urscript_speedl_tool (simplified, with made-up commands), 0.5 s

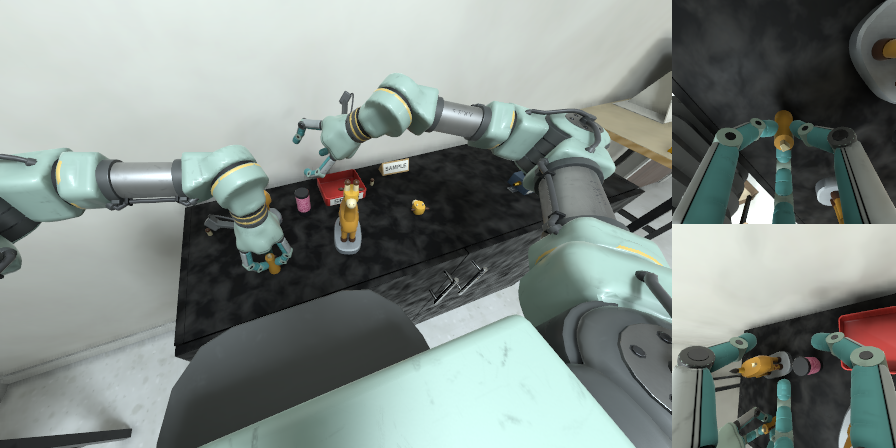R -62 325 482, -67 64 38, 61 76 -21, 71, tips 0 -44 147, 38 22 146, -38 22 147. L -150 457 268, 0 100 0, -37 0 93, 17, tips 0 16 146, 14 -8 146, -14 -9 146. Base. Camera 506, 0 78 63, 100 0 0

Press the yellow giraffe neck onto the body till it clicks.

right: speedl(in_tool([0.000, 0.000, 0.000, 0.00, 0.00, 0.00]), a=5)
right: rq_move(128)
right: set_thumb([0.000, 0.000, 0.000])
right: set_index([0.000, 0.000, 0.000])
right: set_middle([0.000, 0.000, 0.000])
left: speedl(in_tool([-0.006, 0.069, -0.115, 0.00, 0.00, 1.40]), a=5)
left: rq_move(252)
left: set_thumb([0.000, 0.000, 0.000])
left: set_index([0.000, 0.000, 0.000])
left: set_middle([0.000, 0.000, 0.000])
set_base([0.000, 0.000, 0.000])
